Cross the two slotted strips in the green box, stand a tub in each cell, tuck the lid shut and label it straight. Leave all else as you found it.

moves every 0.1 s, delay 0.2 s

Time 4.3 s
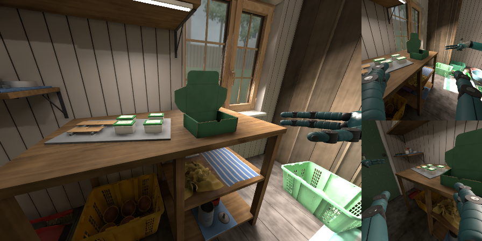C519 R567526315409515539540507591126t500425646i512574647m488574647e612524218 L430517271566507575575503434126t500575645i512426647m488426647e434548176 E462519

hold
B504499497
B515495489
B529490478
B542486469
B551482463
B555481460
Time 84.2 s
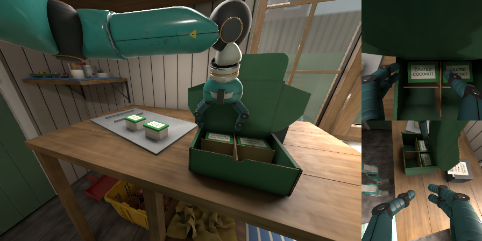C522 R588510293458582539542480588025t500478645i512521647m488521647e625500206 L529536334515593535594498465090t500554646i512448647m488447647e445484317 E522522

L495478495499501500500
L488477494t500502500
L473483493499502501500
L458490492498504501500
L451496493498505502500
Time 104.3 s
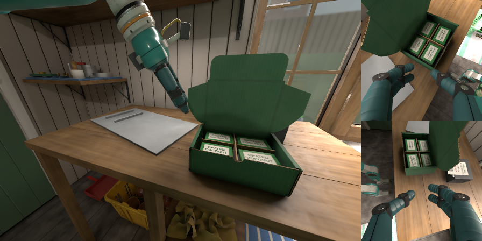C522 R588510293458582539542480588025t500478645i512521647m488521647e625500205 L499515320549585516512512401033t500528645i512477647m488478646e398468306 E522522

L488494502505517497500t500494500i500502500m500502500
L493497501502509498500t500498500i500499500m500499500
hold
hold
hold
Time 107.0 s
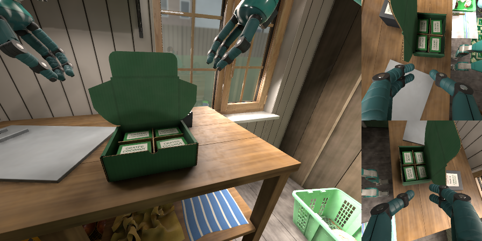C523 R519493331449585512487478597029t500476645i512523647m488523647e604490292 L432499321538591514528504404030t500524645i512477646m488477646e376463245 E489523

R461473507501500497500e466468519 L511504525499500501500
R462481510501500498500 L504502509
R463490512501500499500
R464497514
R465502516
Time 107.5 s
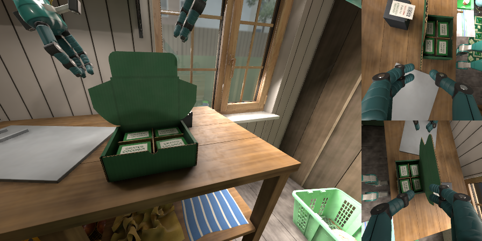C523 R498479335455588514486478597029t500476645i512523647m488523647e583474305 L435499334536593509527499404030t500524645i512477646m488477646e388462261 E489523

R466505517
R472505514
R480504510
R490502505
hold
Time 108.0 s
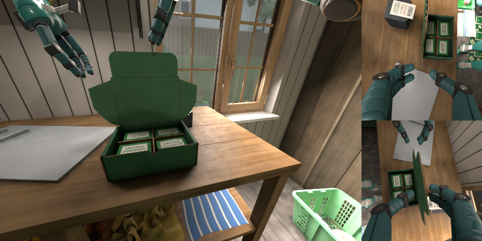C523 R481480342455588514486478596029t500476645i512523647m488523647e566470308 L435499334536593510527500404030t500524645i512477646m488477646e388462260 E489523

R500500500
hold
R499501500t500503500i500496500m500496500
R497508499501501500500t500504500i500495500m500495500
R495516499502501501500
R493519500t500505499i500495499m500495499
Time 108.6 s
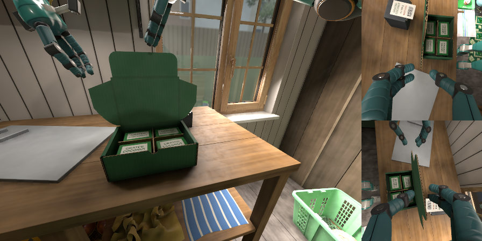C523 R479481343455588515486477596027t500478645i512521647m488521647e563470308 L435499334536593510527500404030t500524645i512477646m488477646e387463260 E489523

R492518502t500502500i500497500m500497500
R491516502t500503501i500495500m500495500
R493513502t500503501
R496507501t500504500i500495500m500495500
Rt500505500i500495500m500495500
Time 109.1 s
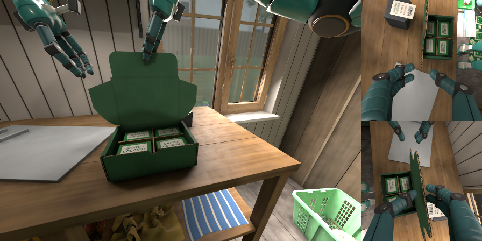C523 R475490344454587516487475596015t500483645i512515647m488515647e563476308 L435499334536593510527500404030t500524645i512477646m488477646e387463260 E489523

Rt500505500i500495500m500495500
R501500500t500505500i500495500m500495500
Rt500505500i500495500m500495500
Rt500505500i500495500m500495500
Rt500505498i500496498m500496498
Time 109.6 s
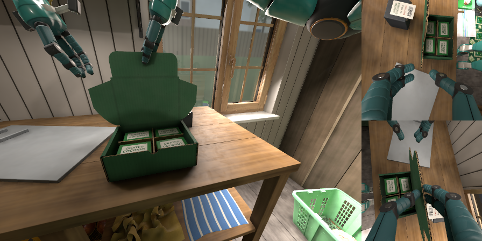C523 R475491344454587516487475596002t500489646i512508647m488509647e562477308 L435499334536593510527500404030t500524645i512477646m488477646e387462260 E489523

Rt500514492i500489494m500489494
Rt500522486i500483490m500482490
Rt500523486i500482490m500482490
R500500500501500500500t500523487i500482491m500481491
R501500498504499501500 L500500500
R502501496507499502500t500522487 L500501501
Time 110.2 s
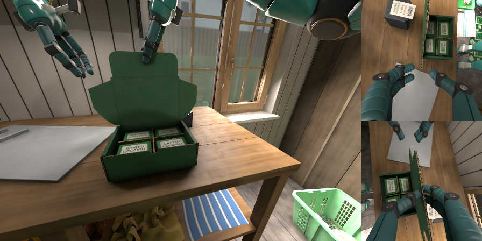C523 R475491344454587516487475596000t500492644i512506646m488507646e562477308 L435499334536593510527500404030t500524645i512477646m488477646e387463260 E489523

R502502493512499503500m500482490 L499503501
R503503491516498503500 L499505501499500500500
R503504490517498503500 L499505501499501499500
R503506491517497503500 L499504501
R503508491517496502500i500480490 L499504501
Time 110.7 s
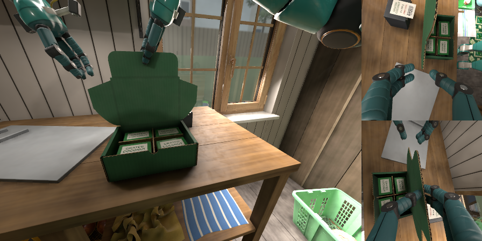C523 R475491342451583527487462591000t500492644i512507646m488506646e568481307 L434500334536593510527500404030t500524645i512477646m488477646e388463261 E489523

R503511491517496500500e518510495 L499504501
R503513493516496499500t500521488i500478488 L499504501499500499500
R502516496516495498500 L498504502
R501520502516495497500t500519490i500476487m500482491 L499504502
R500524507516495495500t500517491i500474486 L499503502
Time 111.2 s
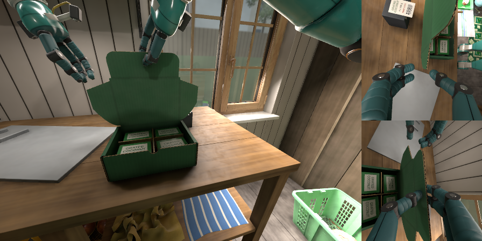C523 R476493337444566550483432571000t500494643i512509647m488506646e577486305 L434503335537592508526498403030t500524645i512477646m488477646e388464261 E489523

R499526510513496494500t500517490i500475488
R499525510510497494500
R500519508507498496500
R500513504504499497500t500514492i500482493m500483493
R501512502503500496500t500506497i500494498m500494498
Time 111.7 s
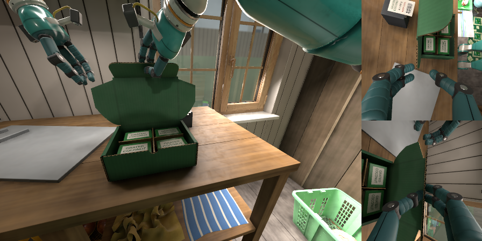C523 R476498339442554561475417550000t500497642i512512647m488510647e581492302 L433504335538592508526498403030t500524645i512477646m488477646e388465262 E489523

R502513502502500495500t500501499i500501500m500501500
R503515502501500493500t500500499i500503500m500502500
R503515503501500491500t500498499i500503500m500502500
R502516504502501490500t500497499i500502499m500501499
R501518506502502490500t500495500m500500498
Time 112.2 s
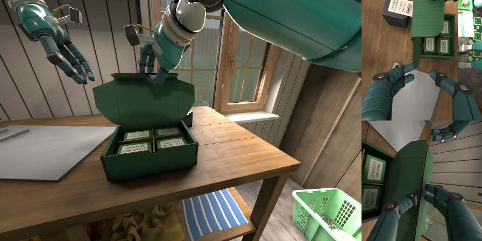C523 R476503340445552565469414541003t500494643i512515648m488514648e581493302 L433503335538592508526498403030t500524645i512477646m488477646e388465261 E489523

R501517506502502490500t500485502i500505498m500505498
R502516505502502491500t500487502i500501498m500500498
R502511503500502495500t500486502i500504498m500503498
R502504500497501500500t500494501i500502498
R503494495493500506500t500498500m500499498
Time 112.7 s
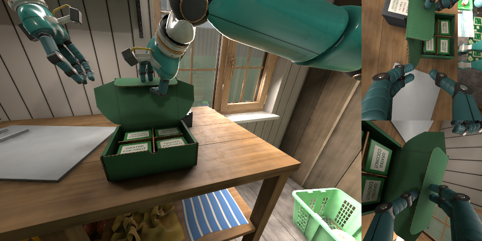C523 R477509341454556569456418537026t500481645i512524647m488524647e577492303 L433503335538592508526498403030t500524645i512477646m488477646e388465261 E489523

R504486490490500511500i500499499m500497499e513497498
R505481487490500512500m500496499e514495498
R507479486491500510500i500498500
R511476484494500506500i500498501m500497500
R518475485495500502500i500498501m500499501
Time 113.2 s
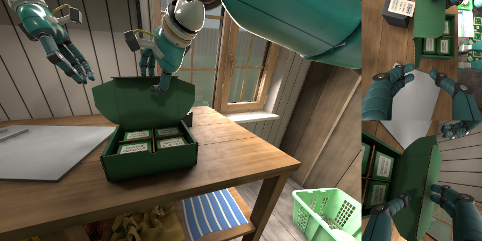C523 R478504337448557563466418546032t500476645i512526645m488525646e581491302 L433503335538592508526498403030t500524645i512477646m488477646e388465261 E489523

R531478492488501499500m500500501
R543482500479502498500
R549485505473502497500 L501501500
R549488509471502497500
R542493517472503496500
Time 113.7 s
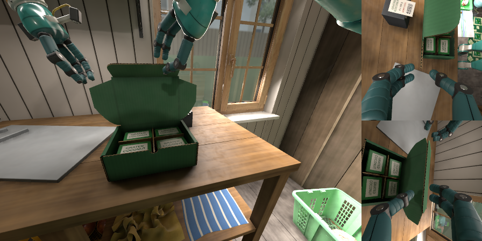C523 R492493332446567551470428563030t500476645i512523646m488523646e592483300 L433503335538592508526498403030t500524645i512477646m488477646e388465261 E489523

R534499525473504495500
R524506534474504494500
R516512540475504493500
R509517539478504493500
R506520536481504493500
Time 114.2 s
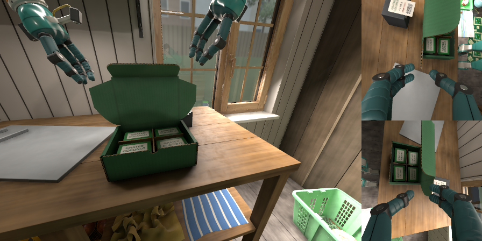C523 R512491342455588513471471591030t500476645i512523646m488523646e596475300 L433503335538592508526498403030t500524645i512477646m488477646e388465261 E489523

R503521525487503494500
R498520511494502497500
R497516503
R498508500
hold
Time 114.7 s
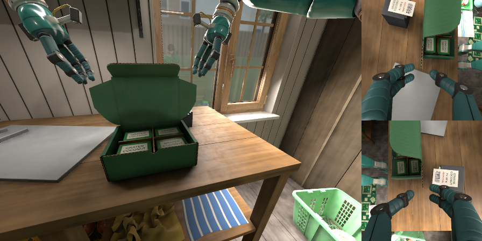C523 R515500356464593488474503597030t500476645i512523646m488523646e578472306 L433503335538592508526498403030t500524645i512477646m488477646e388465261 E489523

hold
hold
R496509499501499499500t500504500i500496500m500496500 L504509501500502500500t500496500i500505500m500504500
R492517498 L508517503500503500500
R490522497501499499500t500504500i500496500m500496500 L509522503500502500500t500496500i500504500m500504500
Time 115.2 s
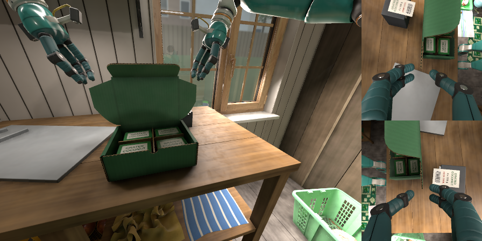C523 R514503356464593488475503597030t500476645i512523646m488523646e578473306 L433503335538592508526498403030t500524645i512477646m488477646e388465261 E489523

R491520498m500498500 L509520502500501500500
R492521497t500510497i500492498m500492498 L508520501t500489497i500508498m500508498
R493519498t500504500i500496500m500496500 L508519501t500496500i500504500m500504500
R496512498t500503501i500497501m500497501 L505512501t500497501i500504501m500503501
Rt500501502i500498501m500498501 Lt500499502i500503501m500502501
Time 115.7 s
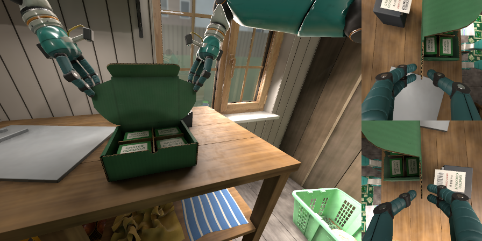C523 R510513355466593489473501596018t500482645i512518646m488517646e577479306 L438513336538592506523497403018t500518645i512483646m488483646e390470263 E489523

R500500500t500503501i500496501m500496501 Lt500497501i500504501m500504501
Rt500505500i500495500m500495500 Lt500495500i500505500m500505500
Rt500505500i500495500m500495500 Lt500495500i500506500m500505500
Rt500505500i500494500m500494500 Lt500495500i500506500m500506500
Rt500505500i500495500m500495500 Lt500495500m500505500
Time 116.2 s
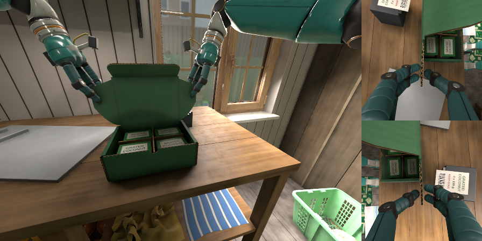C523 R509516355466593489473501596007t500488646i512512647m488512647e577481306 L439516336538592507523498403006t500512646i512489647m488488647e390471263 E489523

Rt500501499m500497499 Lt500495497i500505497m500504498
R500500499500502500500t500511494i500492496m500492496 L501500499500499500500t500485492i500512493m500510494
R500500494501511500500t500520488i500485492m500485492e514501496 L502500495501490500500t500477486i500519490m500517491
R500499489502520500500t500526485i500481490m500481490 L504499490502479501500t500476485i500520489m500518490
R500499485502525500500t500524486m500481490 L506499487503474501500i500520490
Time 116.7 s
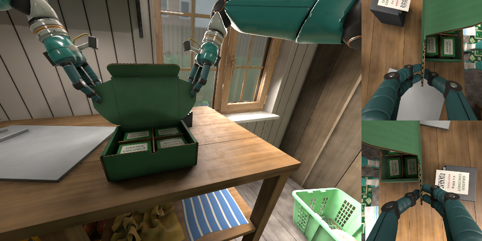C523 R509516354466593489474502597000t500491645i512507647m488507647e577481305 L439517336538592507524497403000t500509645i512493647m488493646e390471263 E489523

R500499485502526501500t500524486 L507500487503474500500
R499499486502526501500 L508500488502474500500e488492487
R497500486501526502500m500480489 L509500489502474500500i500519490m500519490
R496500486501526502500 L510500490502474499500
R495500487502526502500 L511499490502474499500
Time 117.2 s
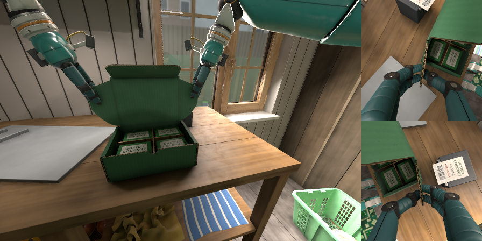C523 R509517348465593509517497598000t500493645i512506646m488508646e589484301 L441517331529592526563502422000t500507644i512494646m488492646e382469255 E489523

R494500487502526502500 L511500491502474499500
R494501488502526502500 L512500492503474499500
R493502489502526502500 L512500494503474499500
R493502489502526502500 L512500495503474499500
R492502490502526502500 L512500496503474499500
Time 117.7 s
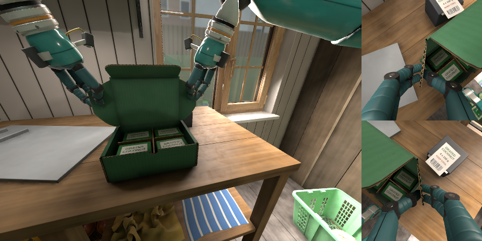C523 R507517342470591529561495579000t500493644i512506646m488508646e592486299 L446517326514590540592503460000t500507644i512494646m488493646e381467254 E489523

R492503491502525503500 L513501496504474498500
R492504490503525504500e485506504 L513502495505475498500
R493505489505525504500 L513503495507475498500
R493506490508524505500 L512504495510476499500
R494508489510522506500 L512505494512478499500
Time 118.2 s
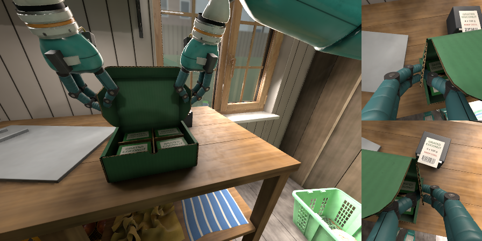C523 R504518338481588543588497547000t500493644i512506646m488508646e586490301 L451518324498588548600501502000t500507644i512494646m488493646e388470261 E489523

R496512488513517507500e489525494 L510509491514483500500
R499515487516511506500e494538486 L508511489517489502500e515513509
R503518488519503505500e505540480 L506514487520496505500e511506507
R505519489521497503500e516535477 L504516487521502507500e509499507
R506519491520494501500e521531475 L502516489518506507500e509494507
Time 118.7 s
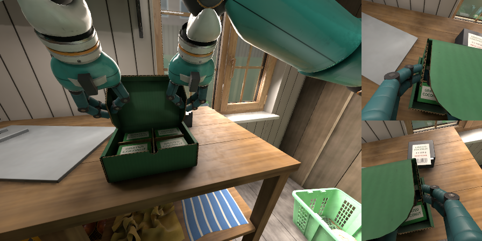C523 R501521331490574566599504510000t500493644i512506646m488508646e579501299 L457522320478575563592494539000t500507644i512494646m488492646e396477268 E489523

R505517493517493500500e520529474 L501513491515507507500e511489509
R503511496510495499500e514519482 L500508495509505505500e510490508
R502505500
hold
hold
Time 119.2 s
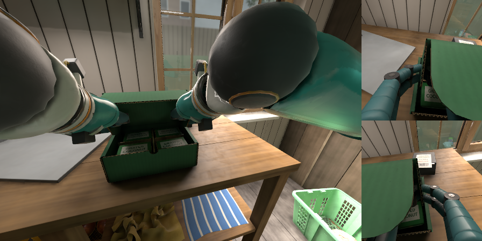C523 R503528326482551584598503520000t500493644i512506646m488508646e587516288 L457529315476550583595495530000t500507644i512494646m488493646e401474272 E489523

hold
Lt500485492i500513494m500513494
Lt500496499i500503499m500503499
Lt500501500i500499500m500499500
Lt500502500i500498500m500498500
Lt500503499i500497499m500497499
Lt500505500i500494500m500495500
Lt500507500i500491499m500493500
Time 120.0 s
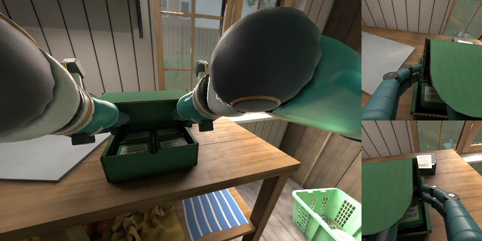C523 R503528326481550585598503520000t500493644i512506646m488508646e587516287 L458529315476550583595495530000t500509645i512492647m488491646e402473272 E489523

Lt500506501m500493501
R500502501 Lt500504501i500496500
Lm500499501
Rt500522487i500482490m500479489 Li500500501m500501500
Lt500501500
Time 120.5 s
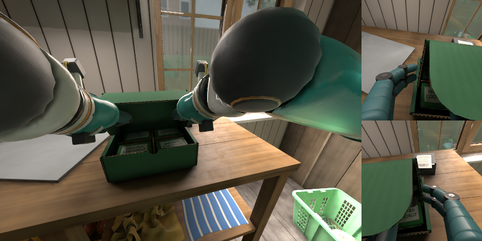C523 R503528326481550584598503520000t500493644i512506646m488508646e587516287 L458529315477550583595495530017t500517645i512483646m488482647e402473272 E489523

L500501499499500500500
L501502495497500500500e501496501
L503503489495500499500e503491503
L505504481491500497500e506483505
L502507477487500496500e502478502
L492506480483499496500e488478493
L482506484480498495500e473480482
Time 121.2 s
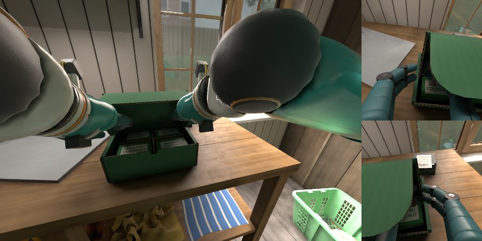C523 R503528326481550584598503520000t500493644i512506646m488508646e587516287 L459530310478557579595495530018t500518645i512483647m488482647e403470273 E489523

L473506488477498494500e462484471
L469502492477499494500t500506500i500495500m500495500e459482464
L470494496479505494500t500514500i500486500m500486500
L475483500483512495500t500522500i500479500m500479500
L480472504487520495500t500526500i500474500m500474500
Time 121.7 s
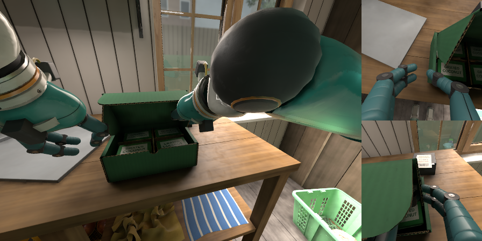C523 R503529326481550584598502520000t500493644i512506646m488508646e587516287 L449534301483583553594498534020t500519645i512482647m488482647e389460262 E489523

L484464507490526495500t500520500i500480500m500480500
L488462510492529495500i500487499
L494465512492530495500
L503470515492530496500
L511475518492529496500
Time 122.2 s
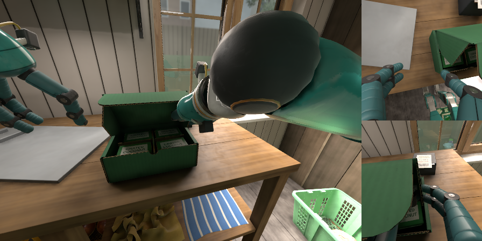C523 R503529326481550584598503520000t500493644i512506646m488508646e587516287 L439519303507594534600493498079t500549646i512453647m488453647e376446241 E489523

L518481521492529496500
L522483523492529495500
L525486523492529495500
L528489522493528496500
L534493521493529496500e540508543
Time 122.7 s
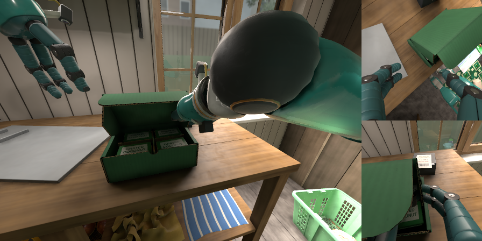C523 R503529326481550584598502520000t500493644i512506646m488508646e587516287 L445506311526596514587484453082t500550646i512451646m488451647e381446249 E489523

L541497520492530496500e549507543
L546502518492529496500
L546505515494526496500
L539512509495521496500
L529517503497514497500
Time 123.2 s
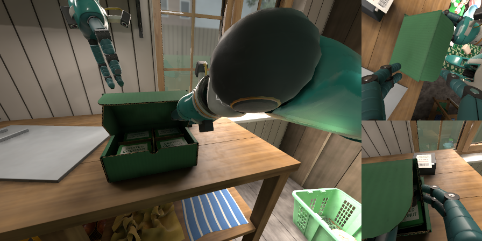C523 R503528326482550584598502520000t500493644i512506646m488508646e587516287 L466502322533592480544466417082t500550646i512450646m488451647e405450272 E489523

L516518498499506499500
L507514496
L502507498500500500500
L500502500
hold
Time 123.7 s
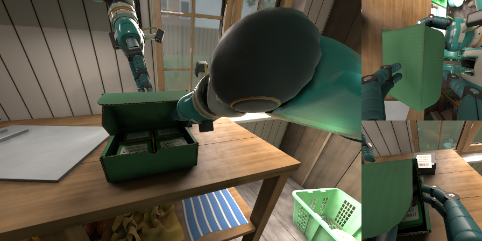C523 R503528326482550584598502520000t500493644i512506646m488508646e587516287 L479509323531590468524461411082t500550646i512450646m488451647e419457280 E489523

hold
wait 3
L499500501
hold
hold
R500500500
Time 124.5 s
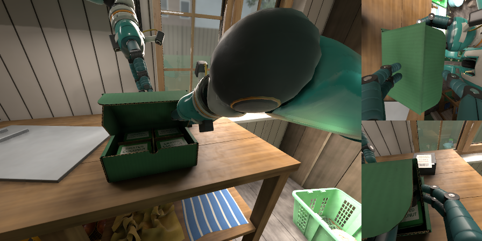C523 R503528326481550584598502520000t500493644i512506646m488508646e587516287 L479510323531590468523460411082t500550646i512450646m488451647e419457280 E489523

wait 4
Rt500511494i500491495m500489495 L501503499m500499500
Rt500499500i500499500m500499500 L501505498
Rt500499500i500501500m500501500 L501506498
R500501500t500498500i500503500m500503500 L501505498
R501503497499500500500t500497500i500504500m500504500 L502506498
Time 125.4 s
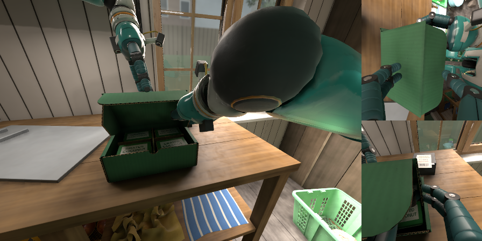C523 R504528326482550584598502520000t500492645i512507646m488508646e587516287 L479511323531590468523460411082t500550646i512450646m488451647e419458280 E489523

R502504491497500499500t500492500i500508500m500507500e500510492 L502506498
R504506483494499499500i500508500e498520485 L502506497499500500500
R508507479491499498500i500506500m500504500e499524479 L502506497m500501500
R516506487489494495500t500497500e510517479
R523501499487488493500i500501500e526498488 L501502499m500502500
